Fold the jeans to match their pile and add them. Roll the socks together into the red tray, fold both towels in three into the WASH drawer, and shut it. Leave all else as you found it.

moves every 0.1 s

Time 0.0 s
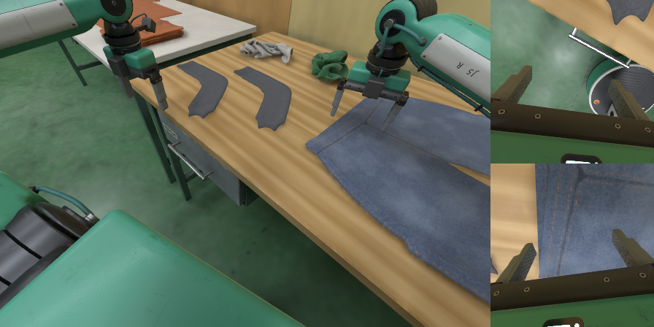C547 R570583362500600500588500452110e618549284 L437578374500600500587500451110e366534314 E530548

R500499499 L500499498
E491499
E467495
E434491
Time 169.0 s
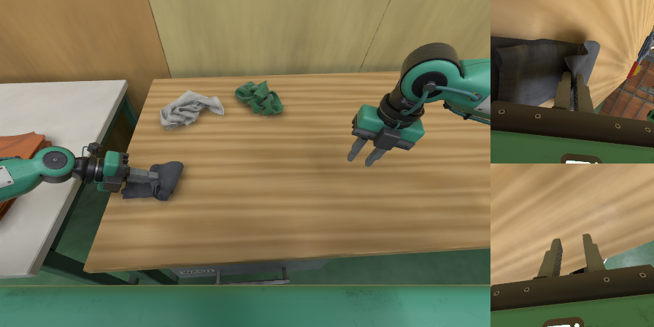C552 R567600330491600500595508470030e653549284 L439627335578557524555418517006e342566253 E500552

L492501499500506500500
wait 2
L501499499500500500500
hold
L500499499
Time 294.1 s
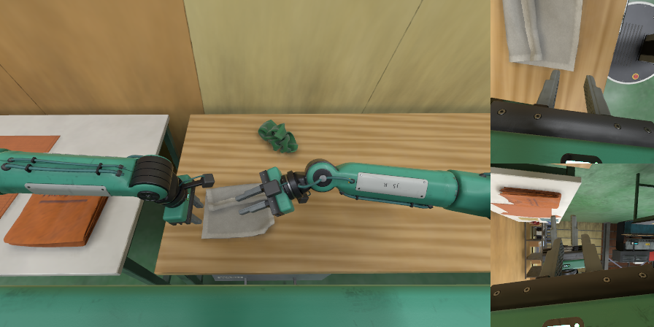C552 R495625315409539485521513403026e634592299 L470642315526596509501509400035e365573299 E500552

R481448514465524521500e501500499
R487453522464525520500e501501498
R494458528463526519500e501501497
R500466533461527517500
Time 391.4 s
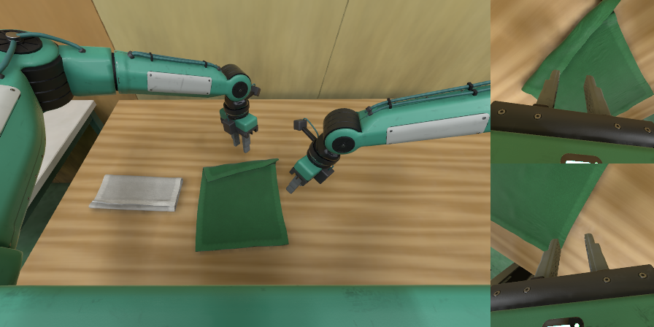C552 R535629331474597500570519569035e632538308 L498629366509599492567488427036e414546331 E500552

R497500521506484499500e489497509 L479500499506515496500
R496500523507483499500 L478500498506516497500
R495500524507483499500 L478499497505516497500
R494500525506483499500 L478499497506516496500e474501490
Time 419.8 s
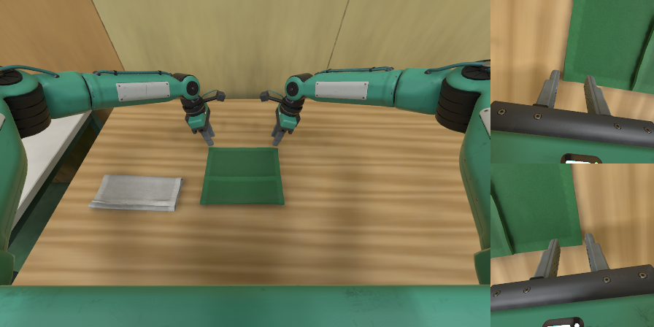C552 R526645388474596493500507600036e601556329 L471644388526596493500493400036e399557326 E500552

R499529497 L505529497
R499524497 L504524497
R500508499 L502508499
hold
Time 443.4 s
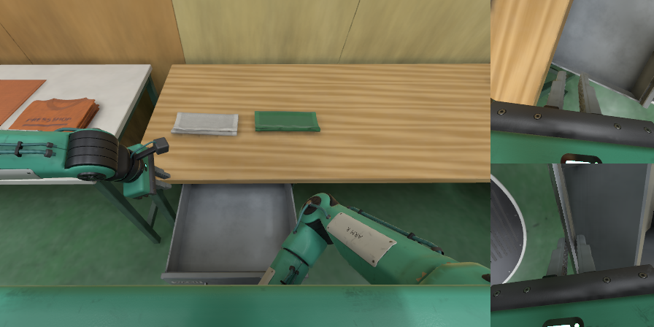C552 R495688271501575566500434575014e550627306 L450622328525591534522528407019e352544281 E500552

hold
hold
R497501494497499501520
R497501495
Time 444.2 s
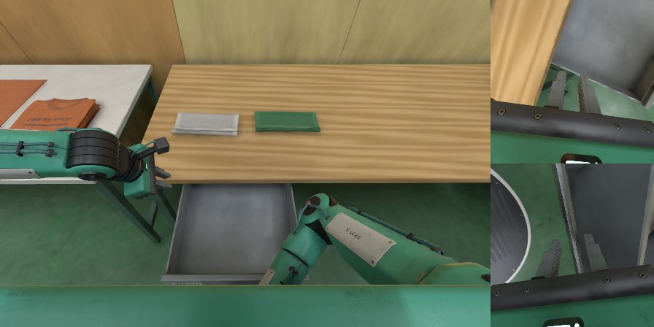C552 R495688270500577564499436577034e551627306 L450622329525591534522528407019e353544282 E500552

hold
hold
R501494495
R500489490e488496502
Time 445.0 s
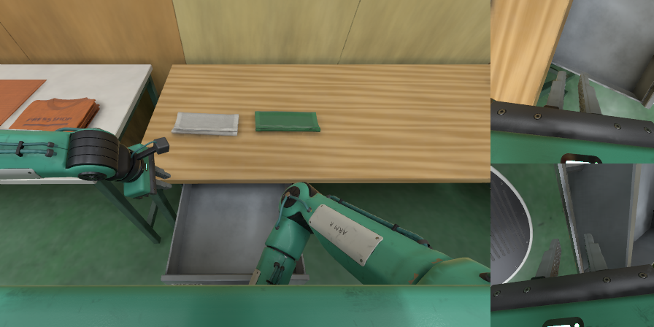C552 R495682265500577564499436577034e538619309 L450622329526591534522528407019e353544282 E500552

hold
hold
hold
R500500499
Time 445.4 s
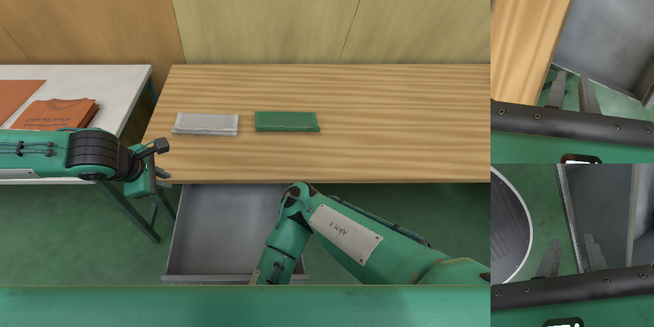C552 R495682266500577564500436577034e538619310 L450622329525591534522528407019e353544282 E500552

hold
R500500499
hold
R501500499
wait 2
R504491499501499504500e499492506
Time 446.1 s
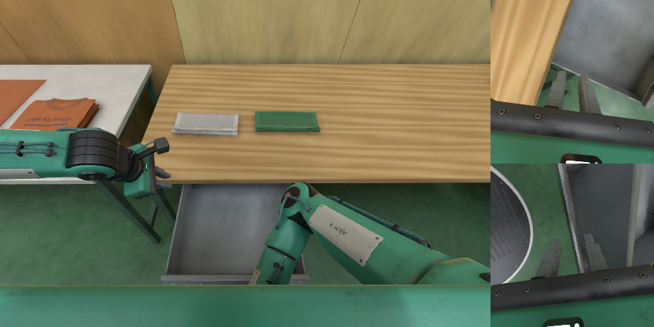C552 R495683265500577564500436577034e538619309 L450622329525591534522528407019e353544282 E500552

R508482500501497508500e496483512
R511474501502495512500e492473518
R512471502502495514500e489469519
R508477501501496511500
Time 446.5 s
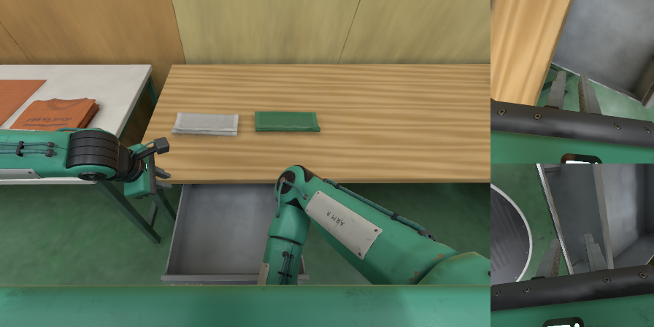C552 R499672266482574565506435576034e535610315 L450622328525591534522528407019e353544282 E500552

R504489500500498505500
hold
hold
hold
R500498500 L501497499
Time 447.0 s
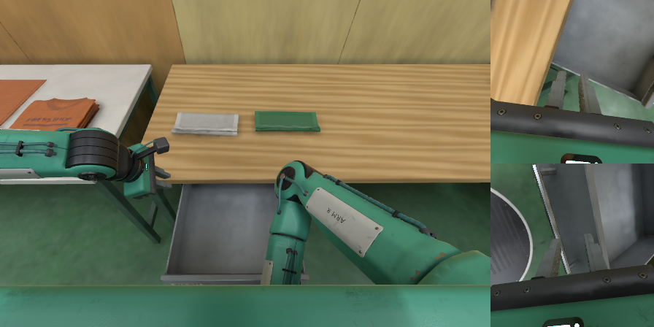C552 R499670266480574565507435576034e534608317 L450622328525591534522528407019e353544282 E500552

R501491500e501491501 L501490499e500492500
R501482499e501483501 L501482499e500484500
R501477499e501478501 L501476499e500479500
R501476499e501478501 L501476499e500479499
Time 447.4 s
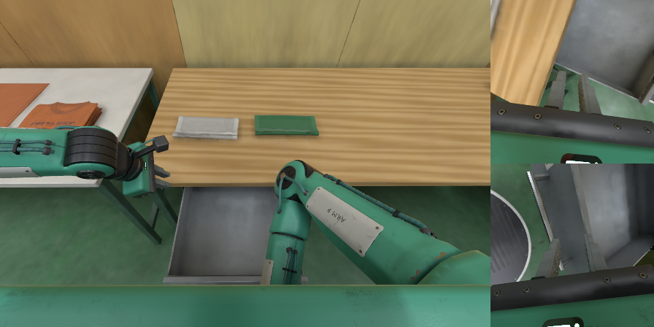C552 R499669266480574565507435576034e534608317 L450620328525591534522529407019e352544282 E500552

R501479499e501479501 L501479499e500480500
R501486499e501481499 L501486499e501483502
L501494499
hold
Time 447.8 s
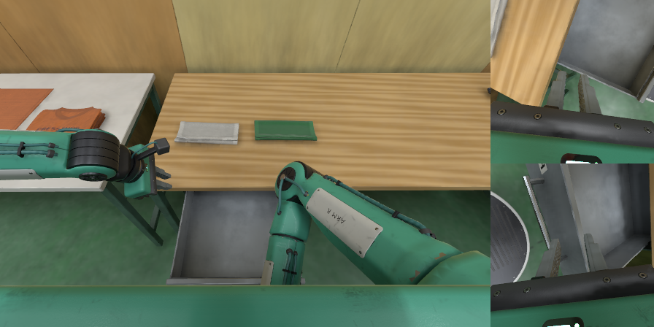C551 R500671266480573565507435576034e535608317 L450622329525591534522529407019e353544282 E500552

hold
hold
hold
R501499509e513497507
R502498521e528495512
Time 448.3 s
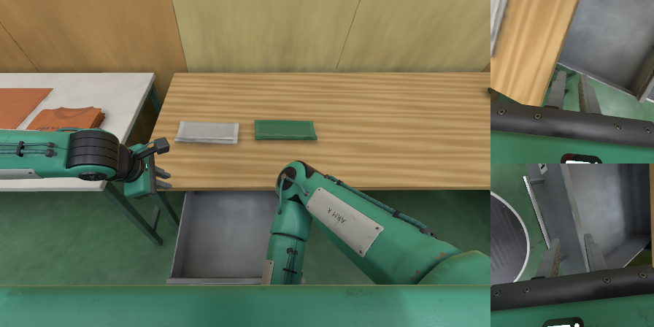C552 R500671268480574565507435576034e537608318 L450622329525591534522528407019e353544282 E500552

R503498532e542492516
R503498537e542484518
R503497539498500500500e535472521
R503495540496500499500e530464522
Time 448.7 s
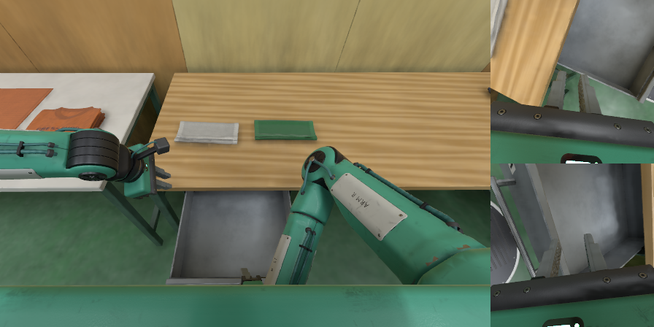C552 R500670282480574564507436577034e552601325 L450622328525591534522528407019e352544282 E500552

R504493540495501498500e530461520
R504492538494501497500e529462516
R504488537494500498500e530460514
R504484535493500499500e530458512
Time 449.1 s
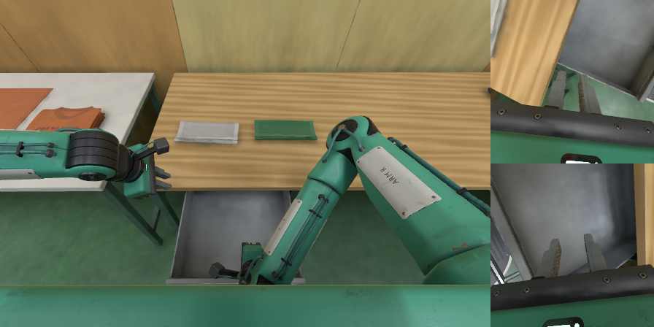C552 R501667299484580558505442582034e564585332 L450622328525591534522528407019e353544282 E500552

R504479532493500499500
R503475531493500499500
R502473529493500499500
R502473529493500499500
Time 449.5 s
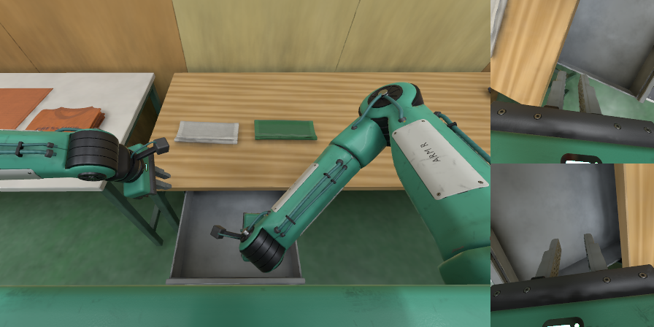C552 R502658312485586549504451587034e576568335 L450622328525591534522528407019e352544282 E500552

R502475530493499499500e522459499 Le501501501
R502476531492499499500
R501477532492500500500
R500477531491500500500
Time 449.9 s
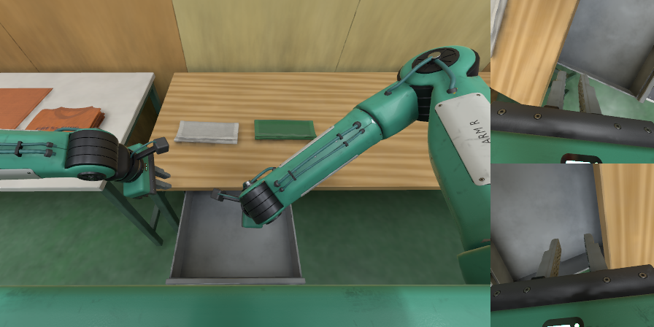C552 R502648324486591540503460592034e585552334 L450622328525591534522528407019e352544281 E500552

R499479530492499500500
R499481526493499501500
R499485520494500501500
R500489515495500500500e503488498
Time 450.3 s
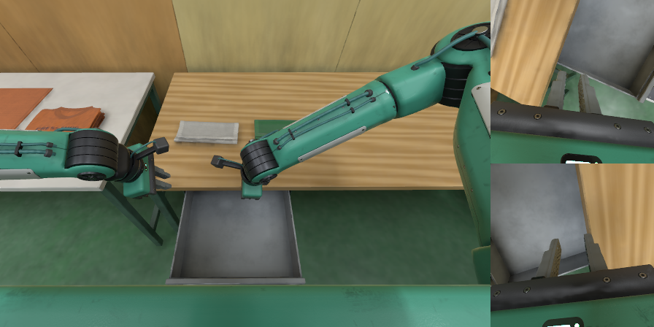C552 R501640337486595528502472596034e590543332 L450622328525591534522528407019e352544281 E500552

R500494508
hold
hold
hold
R502499499
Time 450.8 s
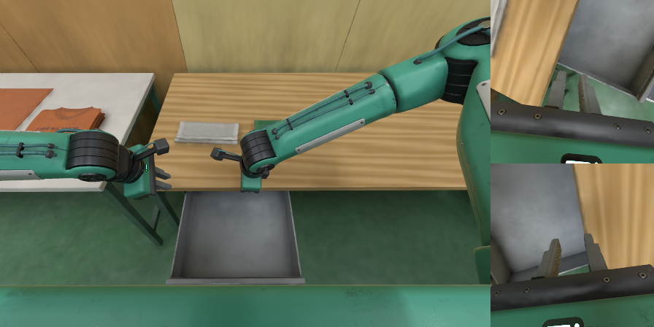C552 R501639339486596526502474597034e590542332 L450622328525591534522528407019e352544281 E500552

hold
B504500500
B514500500
B527500501
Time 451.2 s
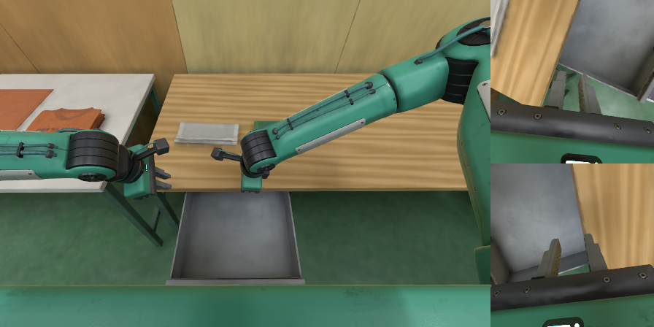C551 R501639340486595526502474596034e590542334 L450622329525591534522529407019e352544283 E500552

B538500501
B542500501
B538500500
B528500500
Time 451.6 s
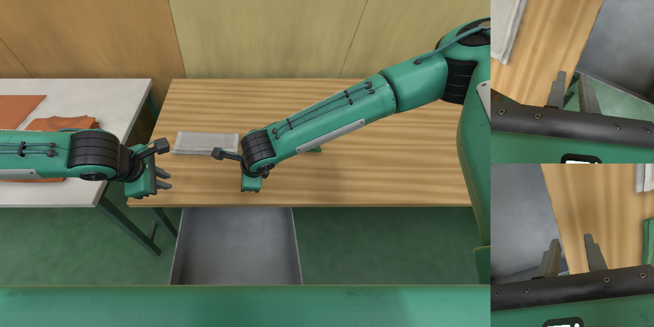C552 R501640339486596525502475597034e590542333 L450623328525591533522528407019e352544283 E500552

B513500500
hold
hold
hold
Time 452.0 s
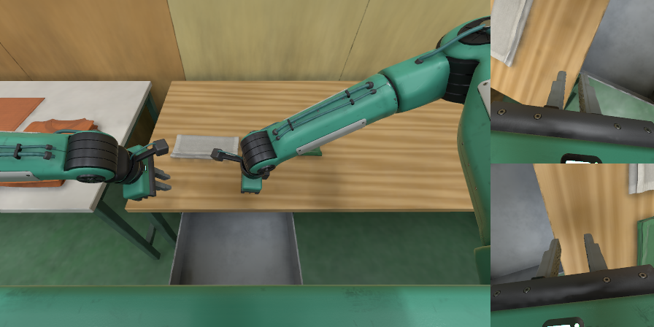C552 R501639338486596526502474597034e590541332 L450622327526591534522529407019e352544281 E500552

hold
hold
hold
hold
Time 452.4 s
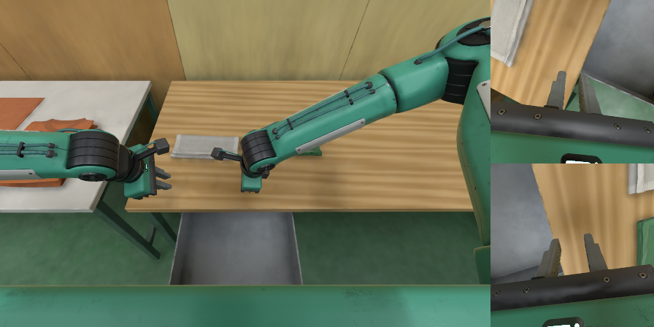C552 R501639339486596526502474597034e590542332 L450623328525591533522528407019e352544281 E500552

hold
hold
hold
R497500508500500500519 L497502510500501501534
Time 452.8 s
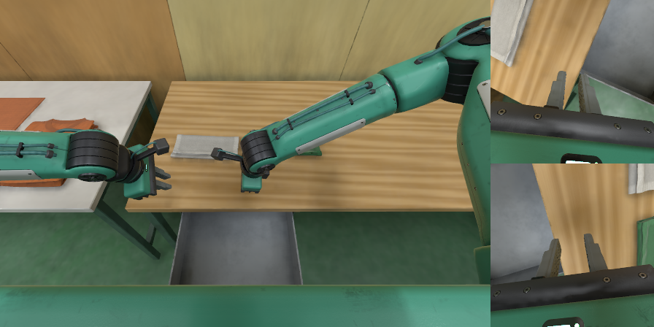C552 R501639339486596526502474597034e590542332 L450622328525591534522529407019e352544282 E500552

R492500517499500500500 L493504521499502502500
R488500527 L489508532498502503500
R486501532499501500500 L487511539498503504500
R485503534499501500500 L487514542498503504500e512497519
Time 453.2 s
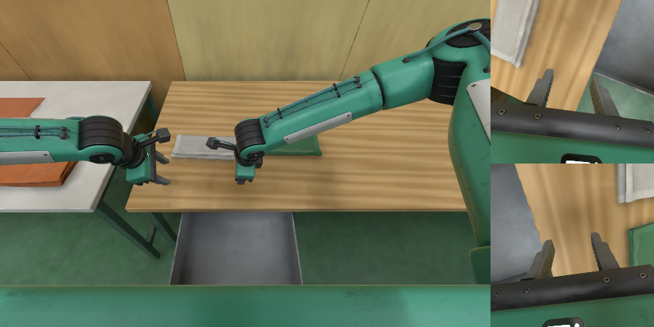C552 R496639349487596525502475597053e586543333 L446626341523592531518527405053e354544285 E500552

R485505534 L488515541499504504500e514497521
R486505533499500500500 L489517540499504504500e516500523
R486506532499500500500 L491519539499503504500e518503525
R486508531499501500500 L493520540498503504500e520505527
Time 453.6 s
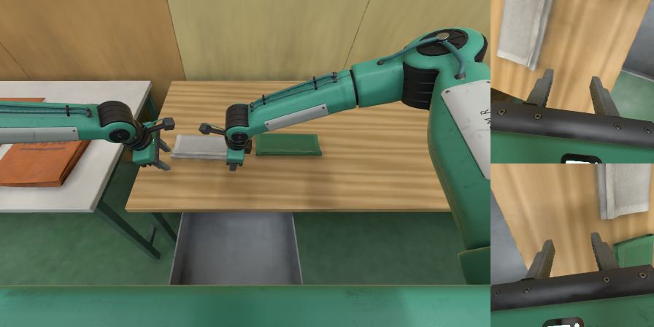C552 R489642364487597522502478597053e579547335 L441633358519594527511525404053e361543294 E500552

R487508532499501500500 L495521540498503504500e522507528
R488510532499500500500 L498523539499504504500e526509530
R488512530499500499500 L500525537499504505500e528513530
R489517528 L501527536498504504500e529516529
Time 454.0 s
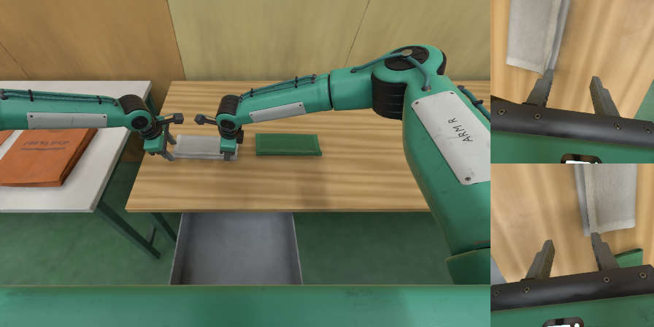C552 R483647377488597520503480598053e570554336 L439644375515596523504523403053e370547306 E500552

R490521527500501499500 L502528534498504503500e529520527
R492524524 L503528530499503503500
R493522520500501499500 L505526524499503503500
R495519514 L505521519499503503500
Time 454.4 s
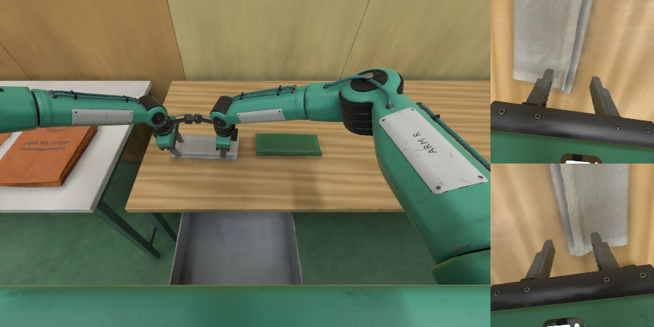C552 R480656387490598519503481598053e560565335 L440655387513597520499520402053e381555315 E500552

R497513510 L504515513
R499507505 L502508506
L501502501
hold
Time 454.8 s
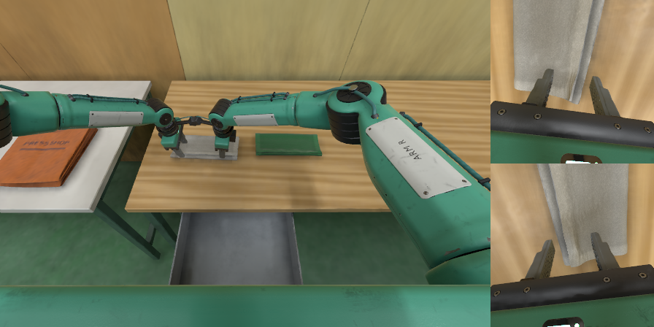C552 R478661391490598519504481598053e556569335 L441661392511598518496519402053e385559318 E500552

hold
hold
hold
R501498499
R502498499
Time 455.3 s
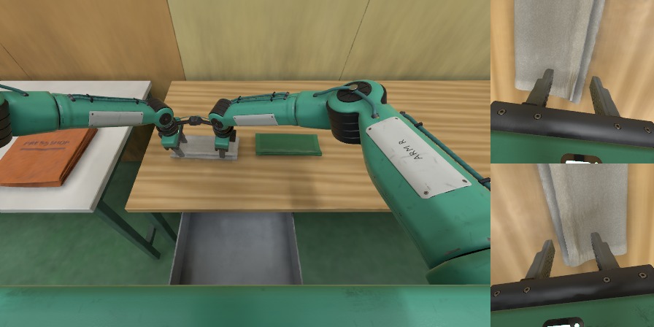C552 R478661391490598519504481598053e556569335 L441661392511598519497519402053e385559318 E500552

R502498499
hold
hold
R500508498499500500497 L500508499499501500497
R500516498498500500500e490514497 L500516498498501500500
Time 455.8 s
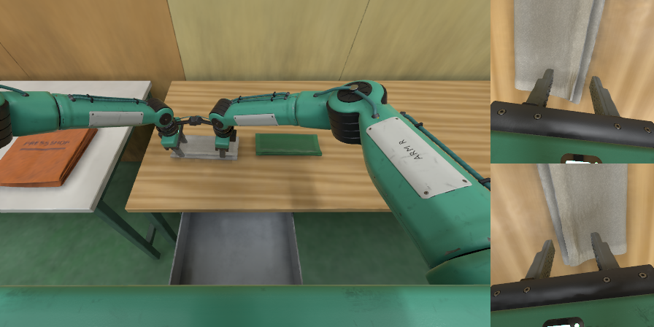C552 R478662391490598519504481598050e556570335 L441662392511598518496519402050e385560318 E500552

R500513498 L500513498
R500504499
hold
hold
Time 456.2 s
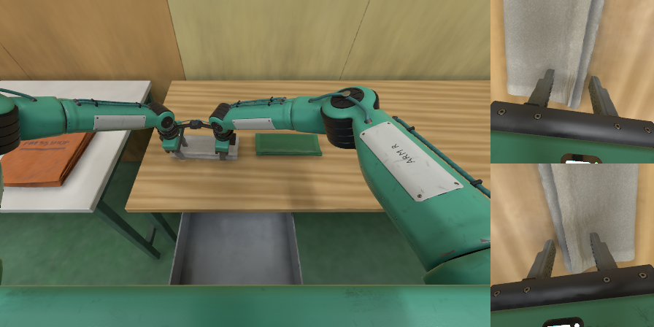C552 R478666390490598518504483598050e554572334 L440666392512598517496517402050e386562318 E500552

hold
hold
R501503499 L501504499
R501507499 L501508499
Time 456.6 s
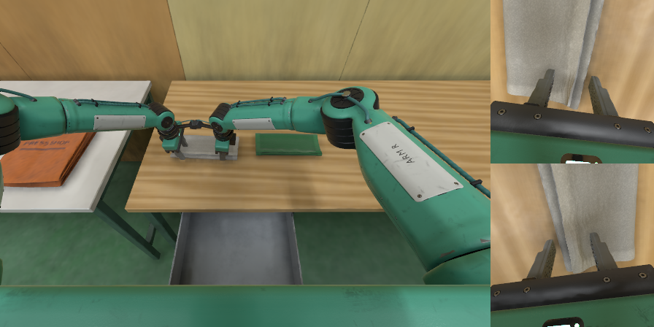C552 R478666391490598518504483598050e554572334 L440666392511598517496517402050e387563319 E500552

R501510498 L501510498
R501508499 L501508499
R501505499 L500505499
hold
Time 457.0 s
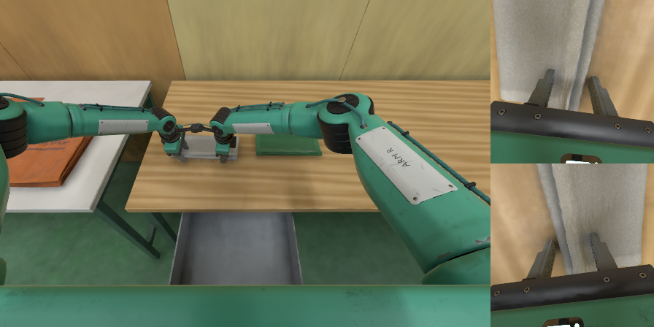C552 R478670391490598518504483598050e553575333 L441670392512598517496517402050e387565319 E500552

R501499498
hold
R501499500501500500484 L501499499501500501484
R501499503503500500500 L501499503503500501500e504499502
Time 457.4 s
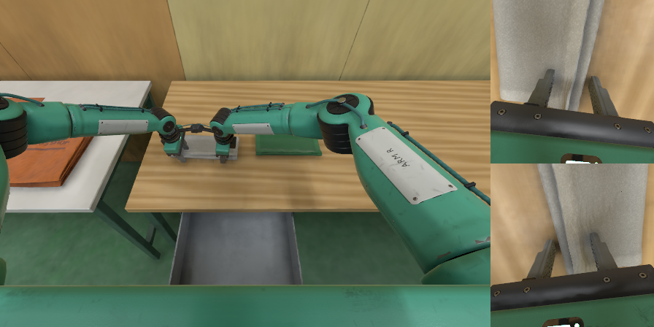C552 R478670391490598518504482598047e553575334 L440670392511598517496518402047e387565319 E500552

R501498506506500500500 L501499506506500500500e503500502
L501499505e502501501
Le502503501
hold
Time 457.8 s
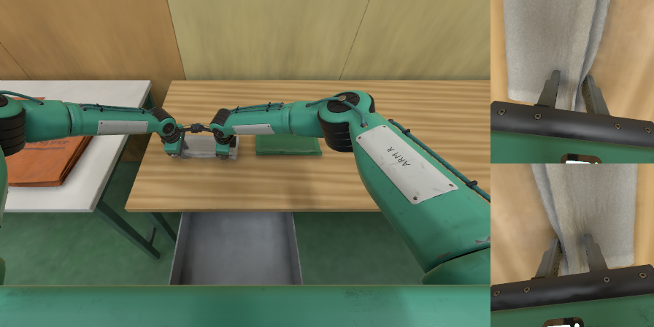C552 R478669393490597523504477597034e553574334 L440669394511597522496523403034e388564319 E500552

L501499499
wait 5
L501499498
hold
hold
hold
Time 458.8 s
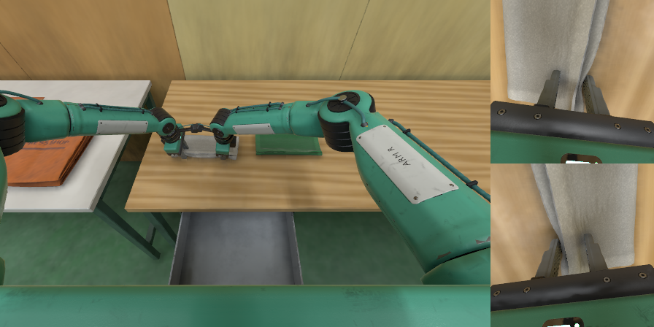C552 R478669392490597523504477597034e553573334 L441669394511597522496523403034e387564319 E500552

R501499502506500500490 L501499502506500500490
R501498504510500500500e496493501 L502499504510500500500
R501498503508500500500 L501499503508500499500e497506498
R501499501503500500497 L501500501503500500497
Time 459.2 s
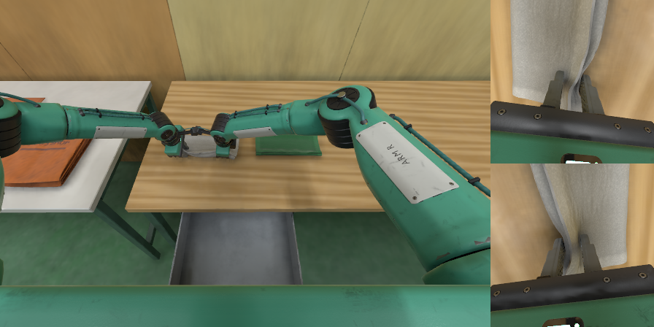C552 R478669394490594533504468595021e553571334 L441670395512594531496532405022e386564319 E500552

L500500500501500500500
hold
L501499499
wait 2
R501499500504500499490 L501499501504500500490
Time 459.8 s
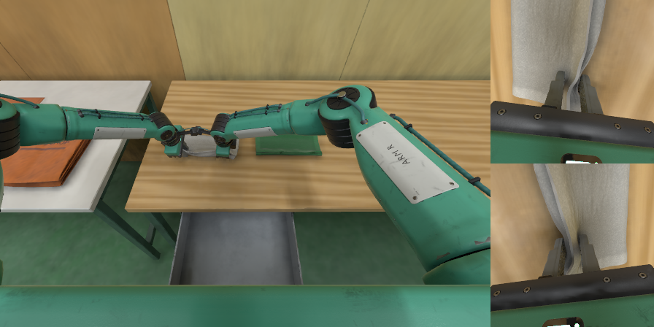C552 R478669394490594533504468595021e553571334 L441670395512594532496533406022e385564318 E500552

R501498502508500499490 L501499502508500500490
R501498502510500499493 L501499502510500500490
R502498502509500500493e500502500 L500499501509500500493
R501499500506500500493 L500499500506500500494e496508496
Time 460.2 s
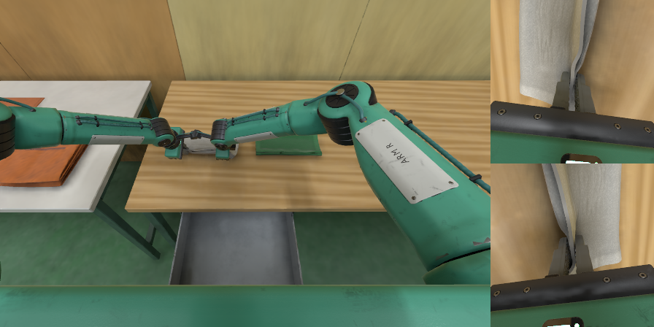C552 R478669395491590543503458590010e553569335 L441669396512590542496542410009e383565317 E500552

R502499500502500500495
R501499499500500500495
R501499499500500500495
hold
hold
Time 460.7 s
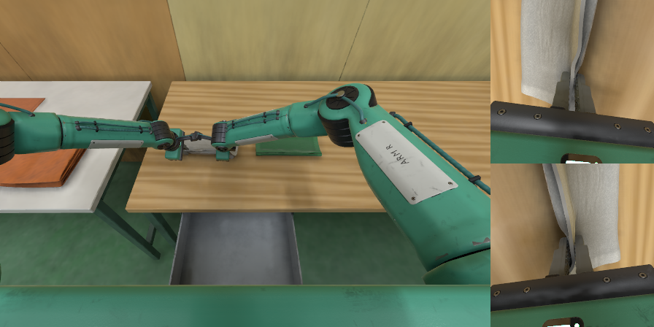C552 R478670395491589545504455589009e553570334 L441670396512589545496546411009e382567316 E500552

R501495501 L501494501
R501489502501500500500 L501489503
R502484504 L501484504501499500500
R502481503502500500500 L501481502
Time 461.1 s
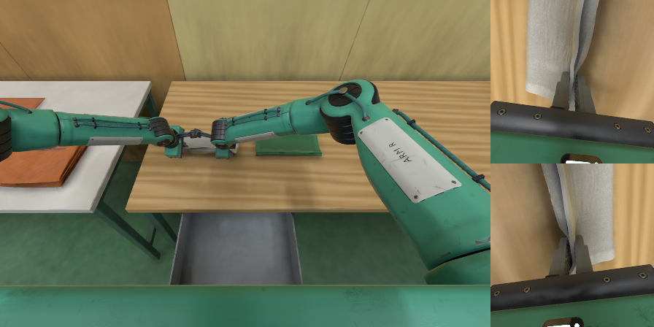C552 R478666396491588546503454589009e554568335 L441667397512588545496546411009e382565315 E500552

R502479502502500500500 L502479501502500500500
R502478501502500500500 L502478501503500500500
R503478501502499500500 L503479500503499500500
R504480501503499500500 L503480499
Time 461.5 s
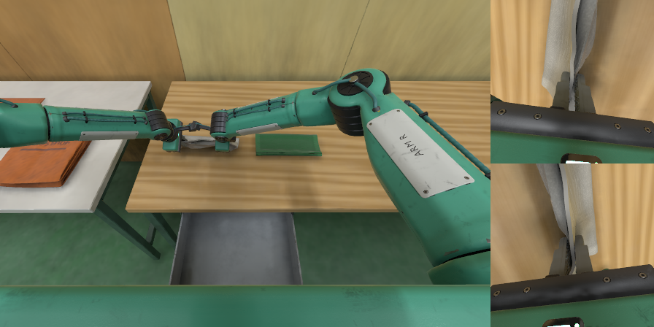C552 R478659397491587548503452588009e557563335 L441659398512587548497548412009e380561314 E500552

R503483500 L503483499
R502488499 L502488499501499500500
L501493500
R502497500 L501497499501500500500
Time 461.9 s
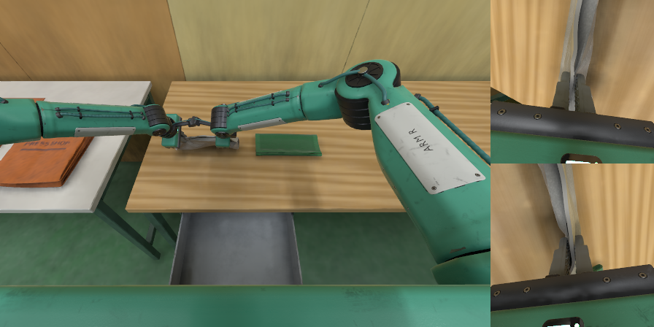C552 R479653398491586549503451587009e558560336 L442653398512586549498550413009e379559313 E500552

hold
L501499499
hold
hold
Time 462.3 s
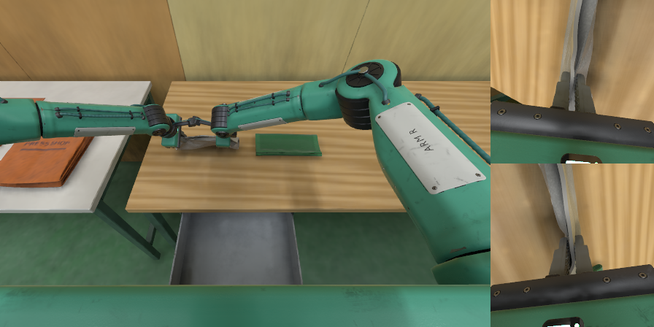C552 R479653398491586549503451587009e559560336 L442653398512586549498550413009e378559313 E500552

hold
hold
hold
hold
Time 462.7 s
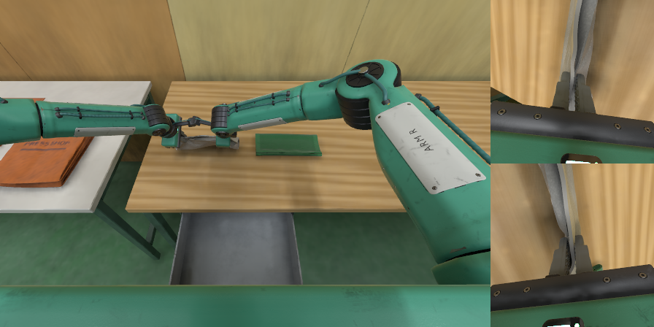C552 R479653398491586549503451587009e559560336 L442653398512586549498550413009e378559313 E500552

R504490495e501492500 L504490495e501493502
R507481490 L507481490
R511472484501499500500 L511472484
R514470479 L514470479500499500500
